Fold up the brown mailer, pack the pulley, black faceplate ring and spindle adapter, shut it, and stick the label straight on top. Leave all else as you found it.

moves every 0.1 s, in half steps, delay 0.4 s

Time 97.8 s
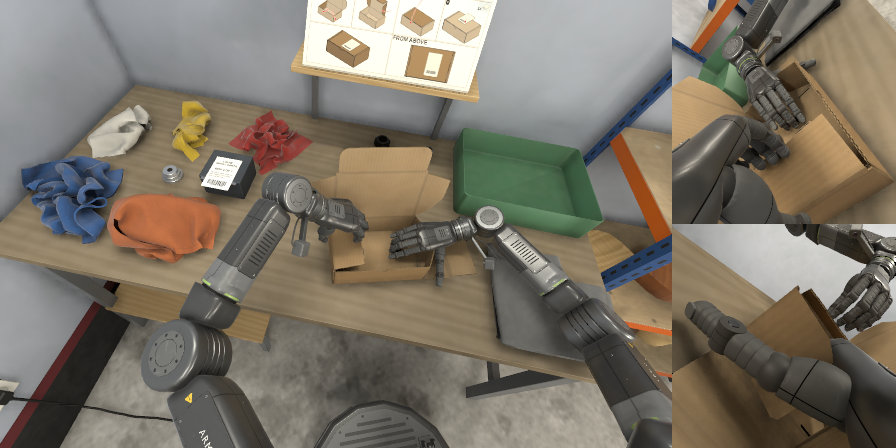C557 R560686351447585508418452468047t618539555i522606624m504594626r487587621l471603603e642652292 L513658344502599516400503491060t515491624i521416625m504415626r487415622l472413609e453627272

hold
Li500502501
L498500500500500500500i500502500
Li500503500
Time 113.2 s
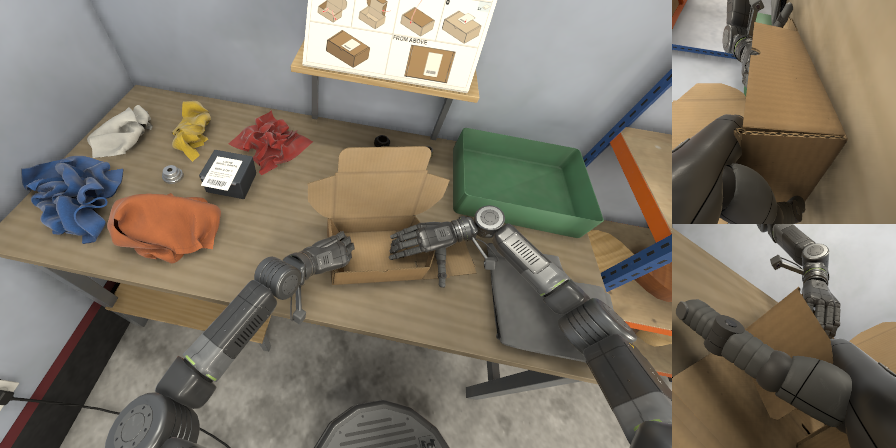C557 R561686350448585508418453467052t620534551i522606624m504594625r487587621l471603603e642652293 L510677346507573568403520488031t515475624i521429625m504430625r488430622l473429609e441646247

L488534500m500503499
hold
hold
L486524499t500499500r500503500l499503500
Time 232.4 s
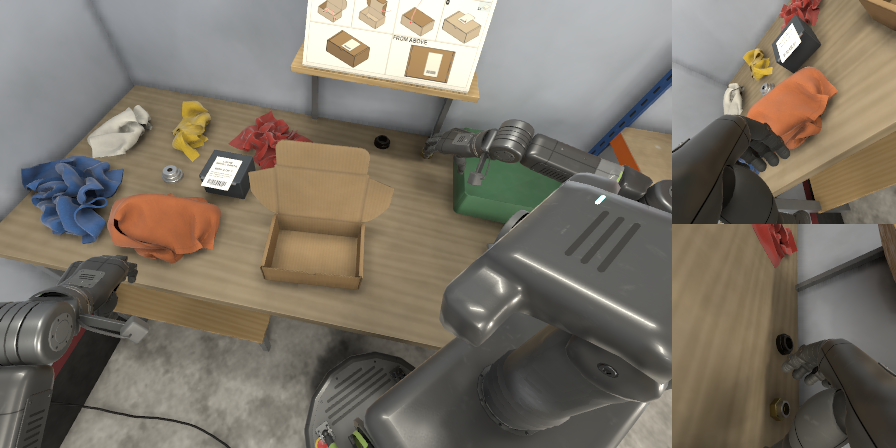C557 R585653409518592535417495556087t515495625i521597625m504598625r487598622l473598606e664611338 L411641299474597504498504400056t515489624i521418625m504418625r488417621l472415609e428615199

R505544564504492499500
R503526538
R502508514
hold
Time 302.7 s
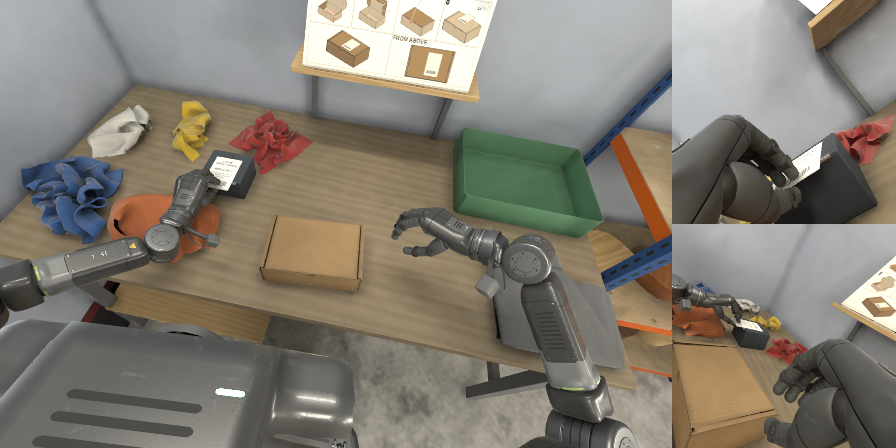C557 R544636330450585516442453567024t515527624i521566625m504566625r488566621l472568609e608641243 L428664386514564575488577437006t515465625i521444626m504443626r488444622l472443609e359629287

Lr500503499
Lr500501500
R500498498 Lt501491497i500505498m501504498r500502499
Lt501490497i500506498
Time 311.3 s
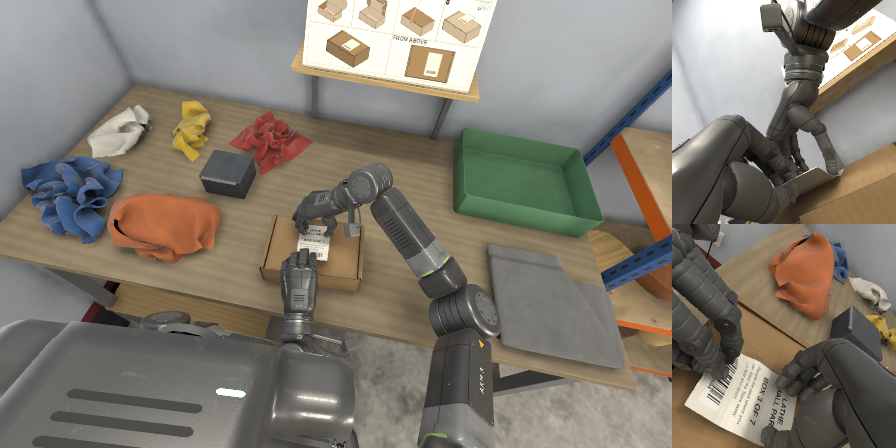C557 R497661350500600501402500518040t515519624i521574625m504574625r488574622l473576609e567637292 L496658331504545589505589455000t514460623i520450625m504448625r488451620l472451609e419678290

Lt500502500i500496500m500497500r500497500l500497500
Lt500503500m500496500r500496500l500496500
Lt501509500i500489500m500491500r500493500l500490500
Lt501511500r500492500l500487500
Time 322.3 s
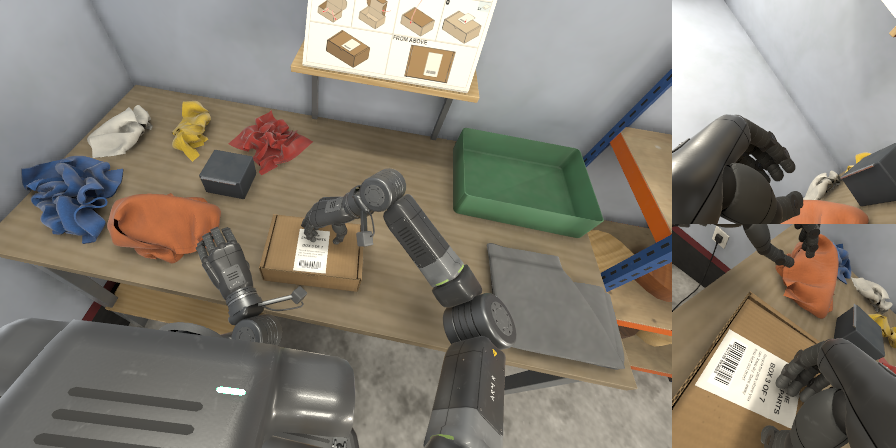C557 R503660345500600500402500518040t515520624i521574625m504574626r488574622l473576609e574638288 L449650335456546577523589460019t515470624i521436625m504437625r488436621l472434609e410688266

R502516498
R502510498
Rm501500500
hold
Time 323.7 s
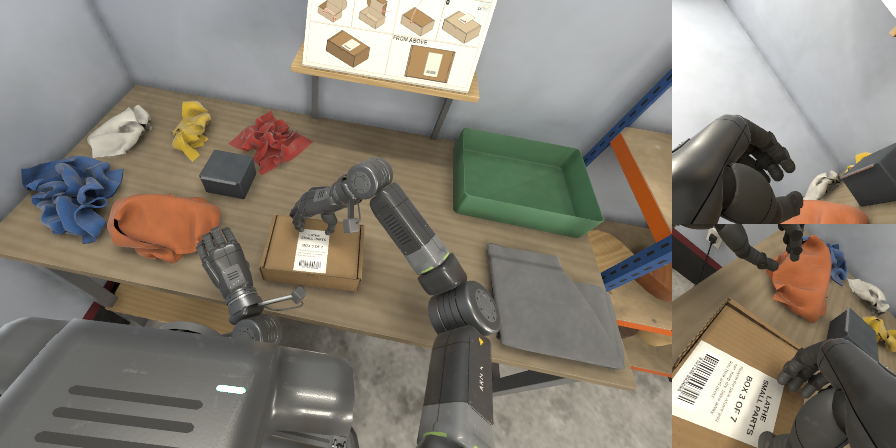C557 R497657351500600500402500518056t515511624i521582625m504583625r488582622l472585610e567635293 L449650335456546577523589460019t515470624i521436625m504437625r488436621l472434609e410688266

R591464474
R593468475
R593470475498500500500
R593470475
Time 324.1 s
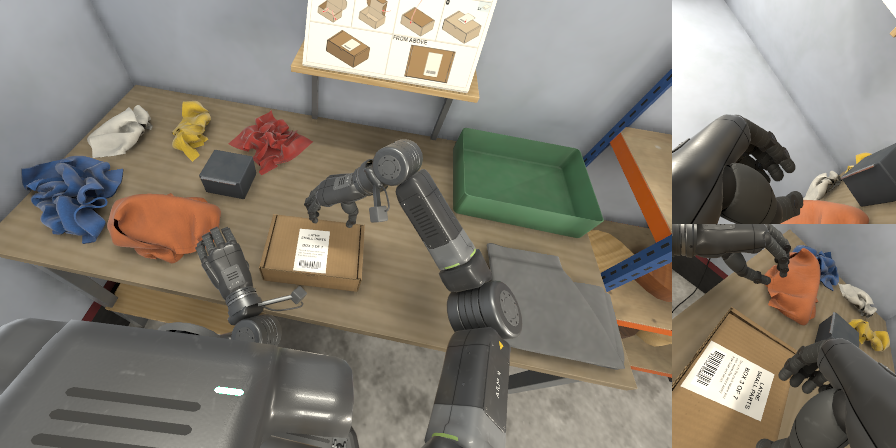C557 R509643347500600501402500518063t515508624i521585625m504586625r488586622l473588609e573629292 L449650335456546577523589460019t515470624i521436625m504437625r488436621l472434609e410688266

R591470474
R591470474
R587472474
R556482484
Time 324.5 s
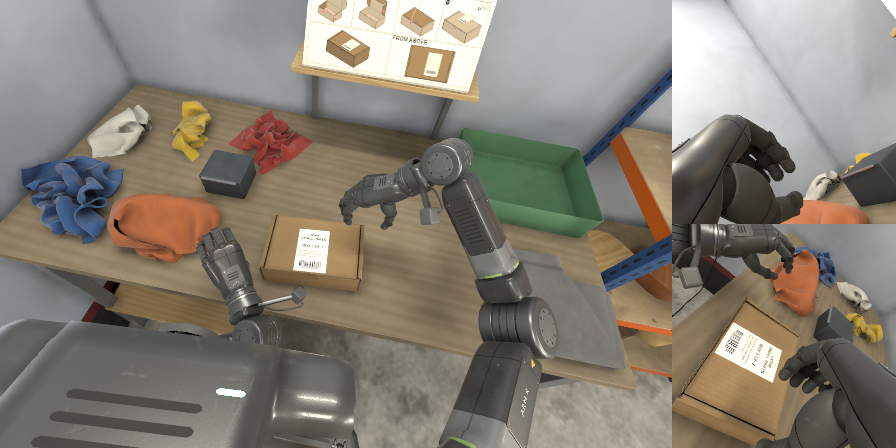C557 R525638343500600500402499518063t515508624i521585625m504586625r488586622l473588609e585627285 L449650335456546577523589460019t515470624i521436625m504437625r488436621l472434609e410688266

hold
hold
hold
hold
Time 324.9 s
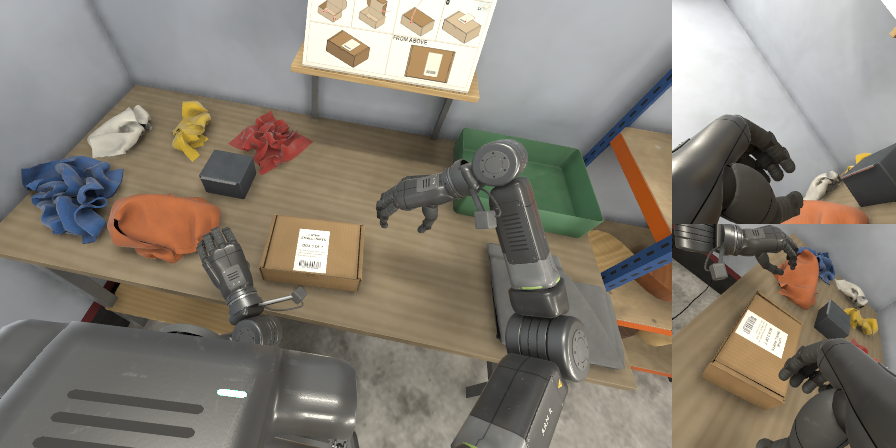C557 R546632338499600500402499518063t515508624i521585625m504586625r488586622l473588609e593625278 L449649335456546577523589460019t515470624i521436625m504437625r488436621l472434609e410688266

L486492502500498500500t500506500i500494500m500493500r500494500l500493500
L475486509498496498500t500511500i500488500m500488500r500490500l500488500
L468482512498494498500t500516500i500483500m500483500r500487500l500484500
L468482514498494498500t500518500i500482500m500482500r500483500l500483500
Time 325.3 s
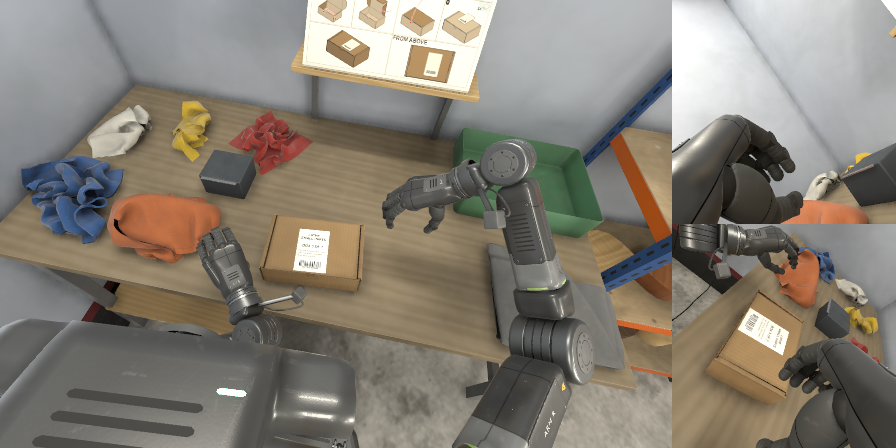C557 R547632338499600500402500518063t515508624i521585625m504586625r488586622l473588609e594624277 L449650335456546577523589460019t515470624i521436625m504437625r488436621l472434609e410688266

L470480512498492498500t500515500i500486500m500486500r500486500l501487500
L470480512497494496500t500509500r500489500
L470482512497494496500l501498499
L472484511498494498500
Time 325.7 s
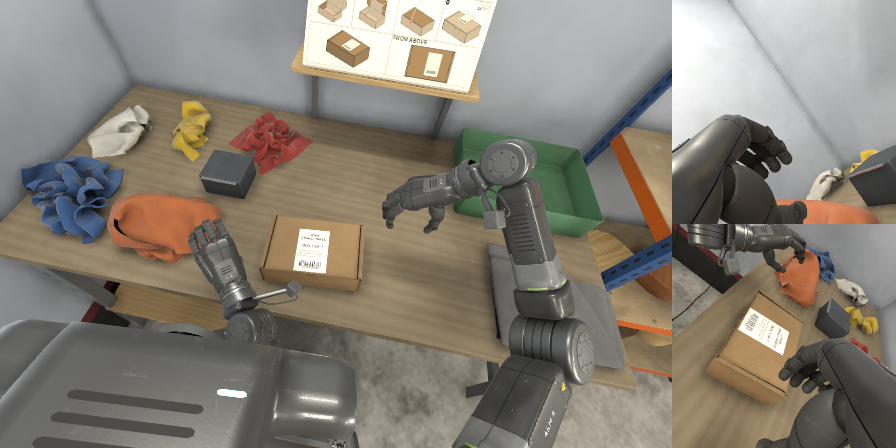C557 R547632338500600500402500518063t515508624i521585625m504586625r488586622l473588609e594624277 L445648337454547576524588460039t515480624i521426625m504426625r488427621l472423609e409688267

L481488506
L490494502l499497499
hold
hold
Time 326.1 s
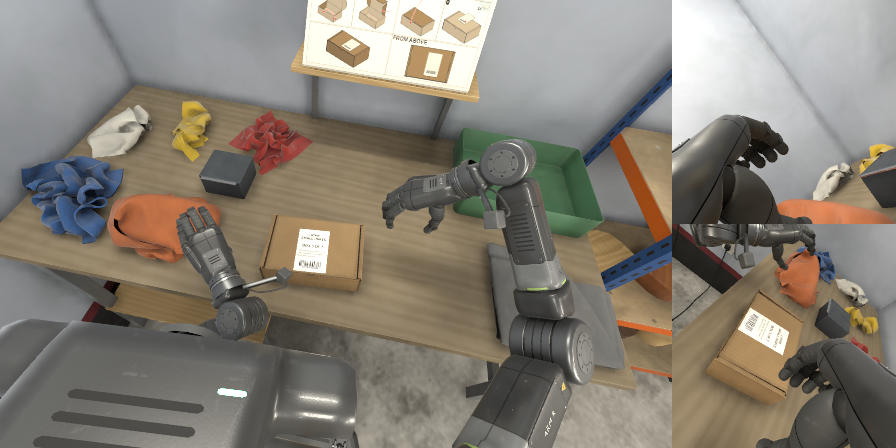C557 R547632338500600500402500518063t515508624i521585625m504586625r488586622l473588609e594624277 L439644340452550572528587459067t515494624i521412625m504412625r488412621l473412610e409687269

hold
hold
hold
hold
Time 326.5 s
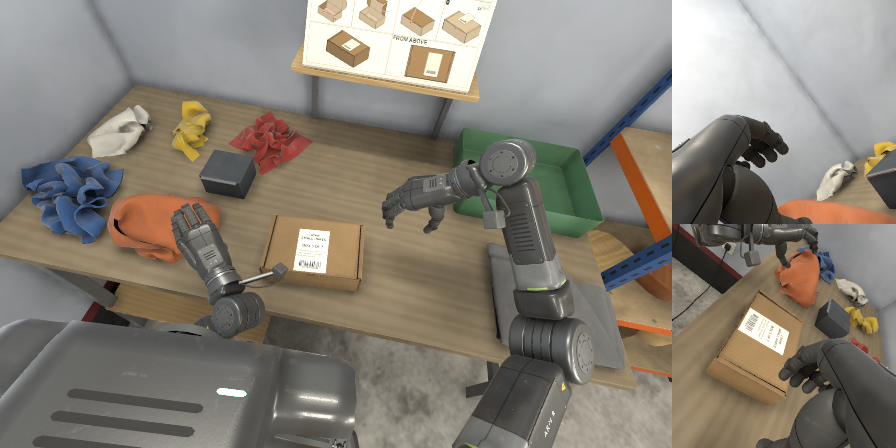C557 R547632338500600500402500518063t515508624i521585625m504586625r488586622l473588609e594624277 L437643340451550571528587459068t515494624i521412625m504412625r488411621l473413610e408686270

hold
hold
hold
hold
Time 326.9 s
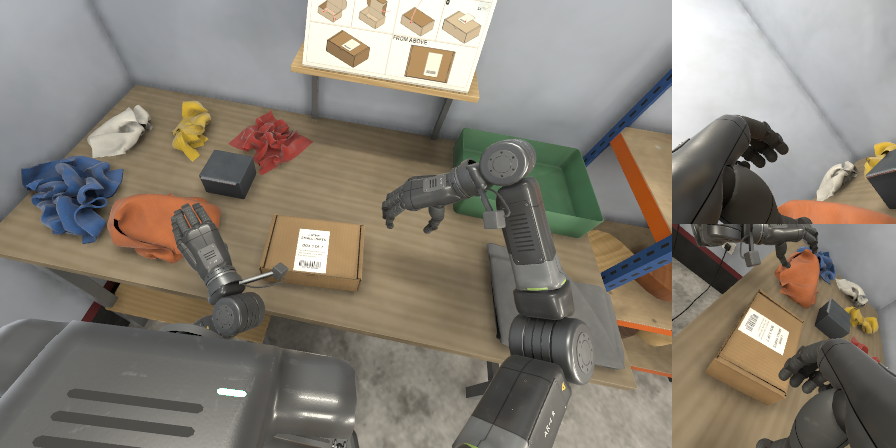C557 R547632338500600500402500518063t515508624i521585625m504586625r488586622l473588609e594624277 L437643340451550571528587459068t515494624i521412625m504412625r488411621l473413610e408686270

hold
hold
hold
hold
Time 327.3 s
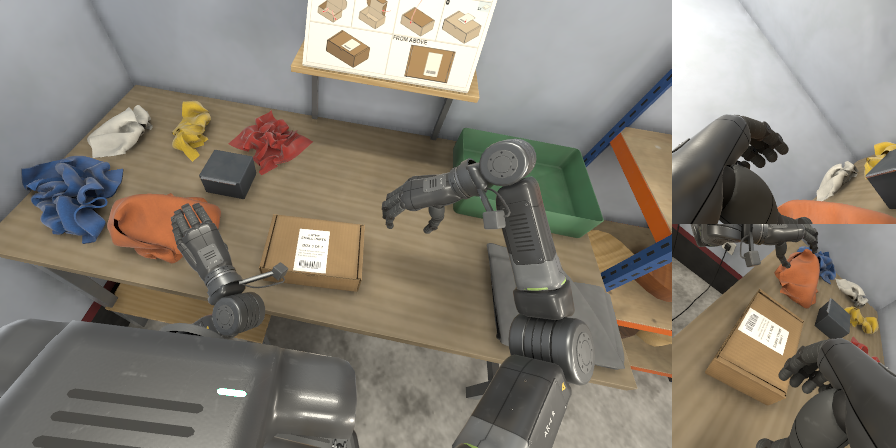C557 R547632338500600500402500518063t515508624i521585625m504586625r488586622l473588609e594624277 L437643340451550571528587459068t515494624i521412625m504412625r488411621l473413610e408686270

done
